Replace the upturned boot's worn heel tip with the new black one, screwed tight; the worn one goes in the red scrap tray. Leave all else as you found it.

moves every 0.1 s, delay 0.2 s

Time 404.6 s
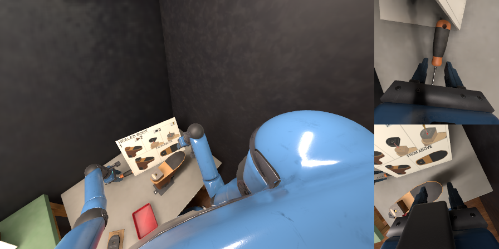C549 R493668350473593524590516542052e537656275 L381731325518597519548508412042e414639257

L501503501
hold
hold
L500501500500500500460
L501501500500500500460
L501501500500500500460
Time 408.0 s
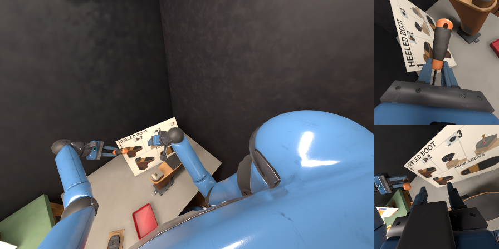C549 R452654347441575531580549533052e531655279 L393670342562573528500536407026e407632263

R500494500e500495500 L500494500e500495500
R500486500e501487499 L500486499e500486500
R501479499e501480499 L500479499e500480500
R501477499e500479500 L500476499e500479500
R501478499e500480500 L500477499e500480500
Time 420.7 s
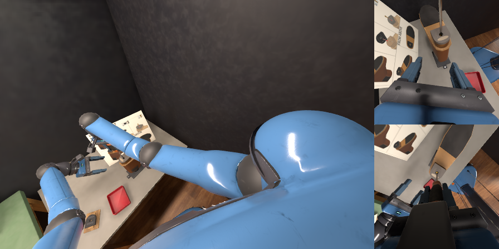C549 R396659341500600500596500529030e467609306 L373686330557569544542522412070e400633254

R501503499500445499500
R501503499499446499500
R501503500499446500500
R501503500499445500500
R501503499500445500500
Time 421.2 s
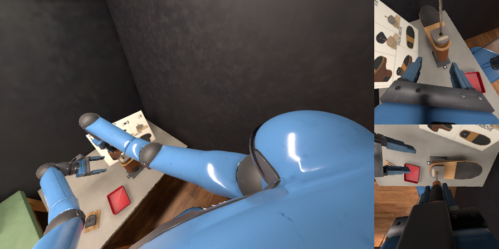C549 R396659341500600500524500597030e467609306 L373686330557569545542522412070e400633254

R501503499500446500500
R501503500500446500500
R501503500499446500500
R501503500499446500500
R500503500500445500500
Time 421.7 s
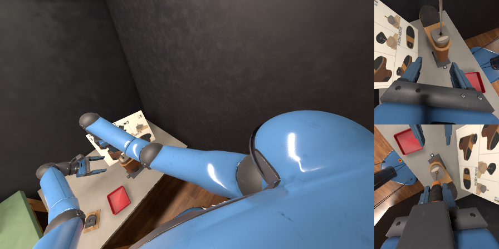C549 R397659341500600500429500571030e468610306 L373686330557569545542522412070e400633254

R500503500500445500500
R500503500499446500500
R500503500499446500500
R500503500499445500500
R500503500499449500500
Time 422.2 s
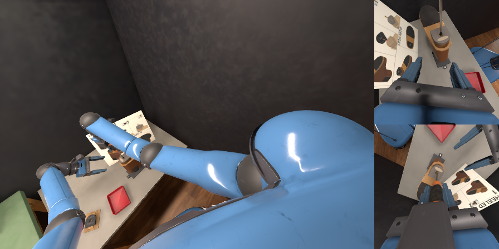C549 R397659342500600500403500476030e468609306 L373686330557569545542522412070e400633254

R500503500499468500500
R500503499
hold
hold
R500498499
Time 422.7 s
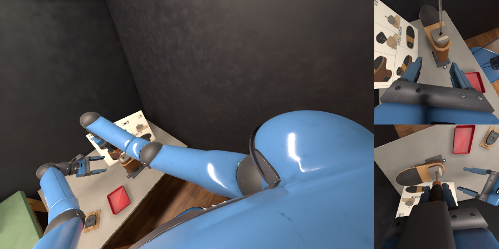C549 R397658342500600500433500426030e468609306 L373686330557569544542522412070e400633254

R500495499500504500500
R500494499500524500500
R501496499500546500500
R501498499500555500500
R501500499500557500500
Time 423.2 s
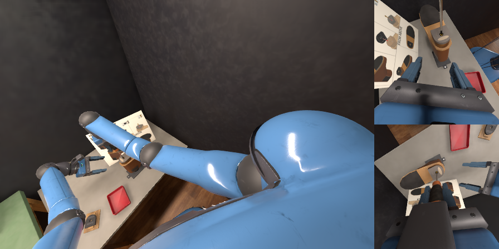C549 R397657341500600500411500455030e468609306 L373686330557569544542522412070e400633253

R500500499500558500500
R500500499500558500500
R500499499500557500500
R500499499500557500500
R499499499500557500500
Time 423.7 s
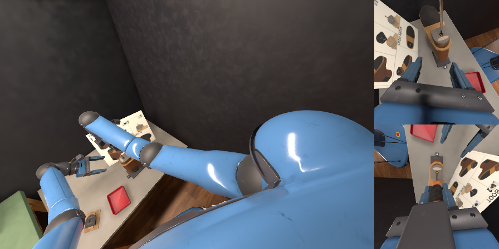C549 R397657341500600500419500559030e468609305 L373686330557569544542522412070e400633253

R499499499500558500500
R500499499500558500500
R500500500500557500500
R500500500500557500500
R500499500500558500500
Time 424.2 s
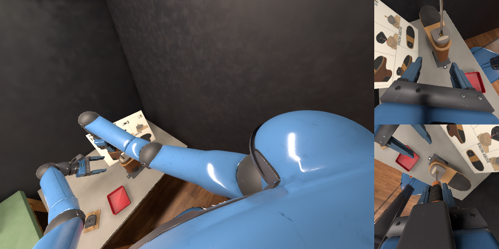C549 R397657341500600500516500599030e467609306 L373686330557569544542522412070e400633254

R500499500500558500500
R499499500500557500500
R500500501500557500500
R500500501500558500500
R500500501500558500500
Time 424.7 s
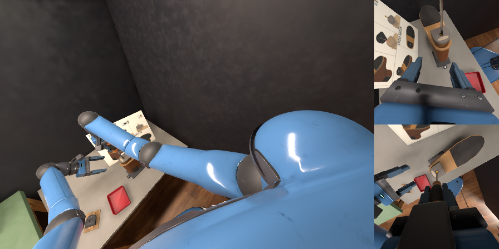C549 R396657341500600500595500531030e467608306 L373686330557569544542522412070e400633254

R500499500501557500500
R501499500501557500500
R501501500500553500500
R501504500500533500500
R501506500500508500500
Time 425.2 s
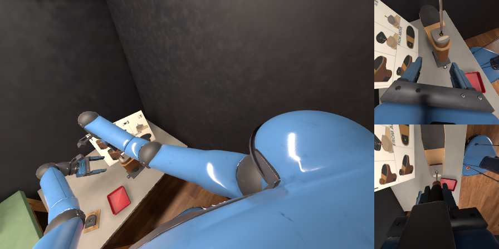C549 R397658342500600500573500431030e467608306 L373686330557569544542522412070e400633254

R500504499500478500500
R500502499499454500500
R500502499499444500500
R500502498499441500500
R500502498500441500500
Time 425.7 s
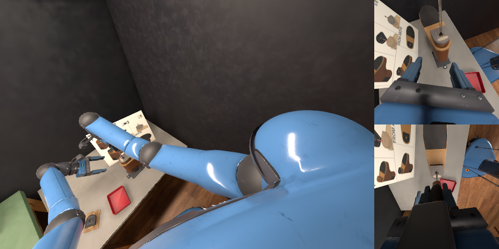C549 R396658342500600500596500471030e467608306 L373686330557569544542522412070e400633254

R500502498500441500500
R501502499499441500500
R501502499499442500500
R501502499500442499500
R501502499500441499500
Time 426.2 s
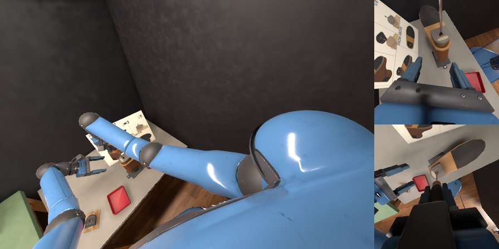C549 R396658341500600500569500572030e467609306 L373686330557569544542522412070e400633254

R501502499499441500500
R501502500499441500500
R501502500500441500500
R501502500500442500500
R501502500500442500500
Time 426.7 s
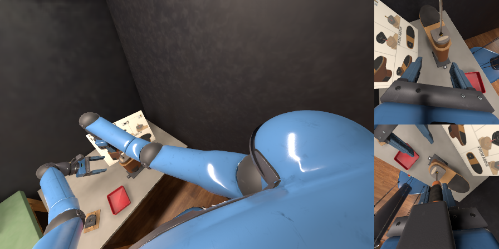C549 R397658341500600500466500594030e468609305 L373686330557569544542522412070e400633254

R501502500500441500500
R500502500500441500500
R500502500500441499500
R500502500499441500500
R500502501499442500500
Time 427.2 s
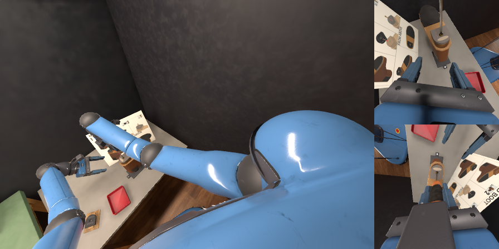C549 R397658341500600501401500513030e468610305 L373686330557569544542522412070e400633254

R500502500499442500500
R500502500500445500500
R500502500500465500500
hold
hold
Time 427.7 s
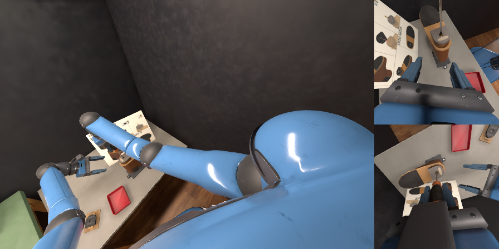C549 R397658342500600500431500427030e468609306 L373686330557569544542522412070e400633254

R500503500499499500500
hold
hold
R500498499
R500495499500504500500
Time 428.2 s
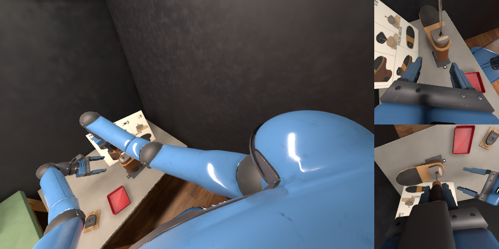C549 R397658342500600500433500426030e467609306 L373686330557569544542522412070e400633254

R500494499500524500500
R501496499500546500500
R501499499500555500500
R501500499500557500500
R501499499500557500500
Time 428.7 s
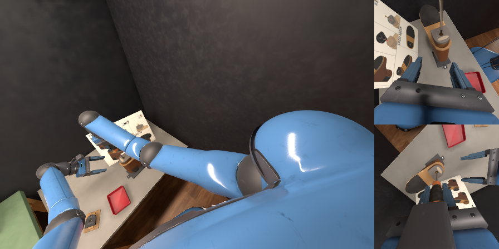C549 R397657341500600500403500475030e468609306 L373686330557569544542522412070e400633254

R500499499500557500500
R499500499500558500500
R499500499500558500500
R500499499500557500500
R500499499500557500500
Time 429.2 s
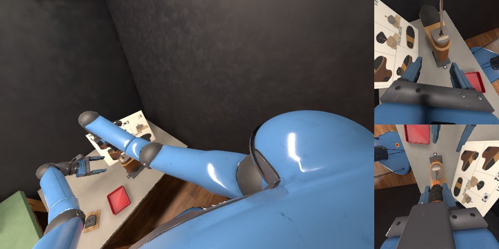C549 R397657341500600500434500575030e468609305 L373686330557569544542522412070e400633253

R500499499500558500500
R500499500500558500500
R500499500500557500500
R499500500500557500500
R499500500500558500500
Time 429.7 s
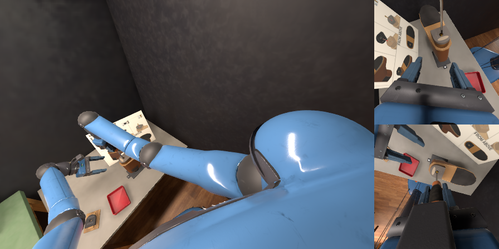C549 R397657341500600500536500593030e467609305 L373686330557569544542522412070e400633254

R500499500500558500500
R500499501500558500500
R500499501500558500500
R501499501500557501500
R501499501501557501500
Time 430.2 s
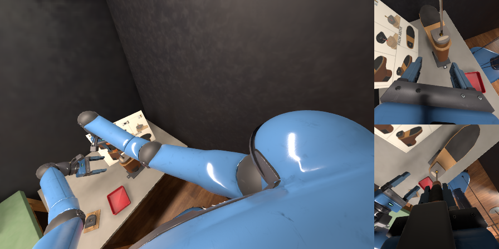C549 R396657341501600500600500509030e467608306 L373686330557569544542522412070e400633254

R501501500500557500500
R500502500500554500500
R500504500500533500500
R501505499500507500500
R501504499500478500500
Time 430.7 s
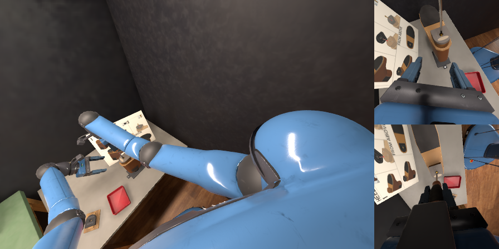C549 R396658342500600500566500425030e467608306 L373686330557569544542522412070e400633254

R500502499500454500500
R500502499500443500500
R500502499499442499500
R500502499499442499500
R500502499500441500500
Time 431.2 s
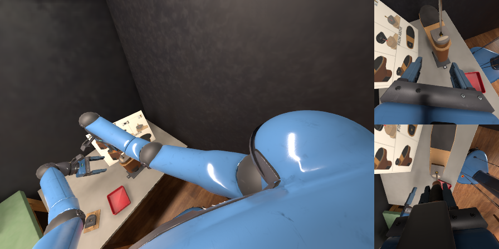C549 R396658342500600500600500493030e467608306 L373686330557569545542522412070e400633254

R501502498500441500500
R501502499500441500500
R501502499499441500500
R501502499499442499500
R501502499500442499500
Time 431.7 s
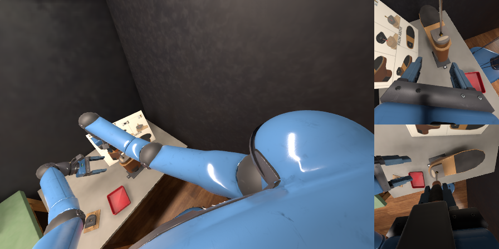C549 R396658341500600500551500586030e467609306 L373686330557569545542522412070e400633254

R501502499500441500500
R501502500499441500500
R501502500499442500500
R501502500500442500500
R501502500500441500500
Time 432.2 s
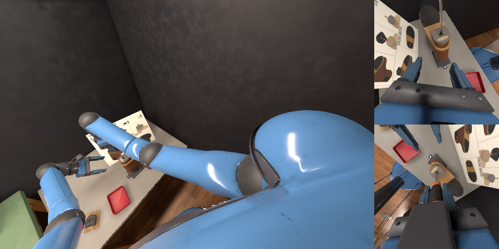C549 R397658341500600500447500585030e468609306 L373686330557569545542522412070e400633254

R500502500500441500500
R500502500500441500500
R500502500500441500500
R500502500499441500500
R500502501499442500500
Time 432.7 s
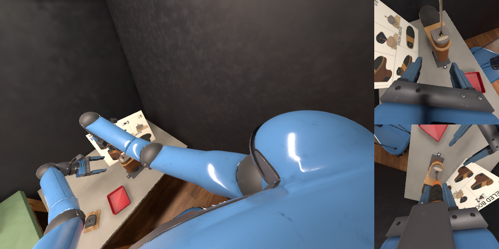C549 R397658341500600501400500491030e468610306 L373686330557569544542522412070e400633254

R500502500499446500500
R500502500500466500500
R500503499500487500500
hold
hold
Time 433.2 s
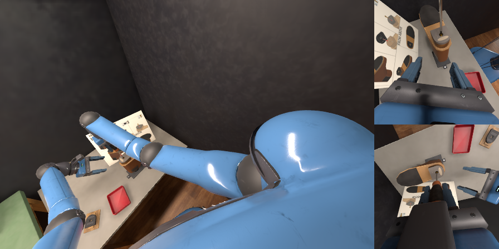C549 R397658342500600500432500426030e468609306 L373686330557569544542522412070e400633254

R500498500
R500495500499503500500
R500495499499524500500
R500497499500546500500
R501498498500555500500
R501498498500557500500
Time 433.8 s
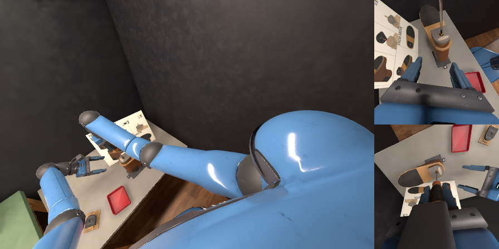C549 R397657341500600500416500446030e468609306 L373686330557569544542522412070e400633253

R501499499500558500500
R500500499500558500500
R500500499500557500500
R500499499500557500500
R499499500500558500500
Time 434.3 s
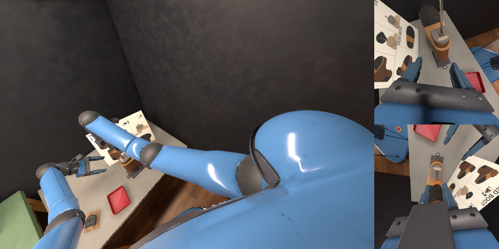C549 R397656341500600500413500550030e468610305 L373686330557569544542522412070e400633254

R499499500500558500500
R500499499500557500500
R500500499500557500500
R500500500500558500500
R499500501500558500500
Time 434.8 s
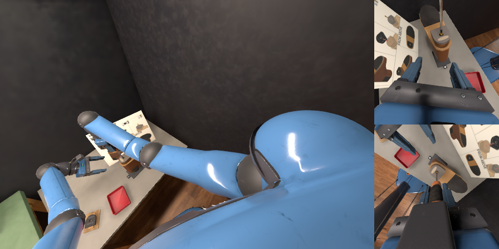C549 R397656341500600500504500600030e467609305 L373686330557569544542522412070e400633254

R499499501500558501500
R500499500500558501500
R501500500500557500500
R500499500500557500500
R500499501500558500500
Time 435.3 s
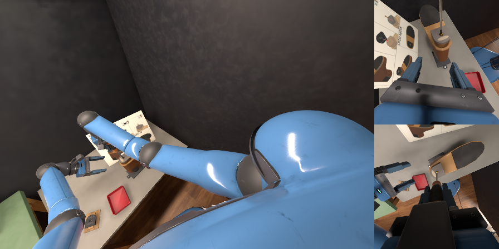C549 R397656341500600500591500541030e467608306 L373686330557569544542522412070e400633254

R501500501500557500500
R501500501500557501500
R500501500500554501500
R501504500500533500500
R501505499500507500500
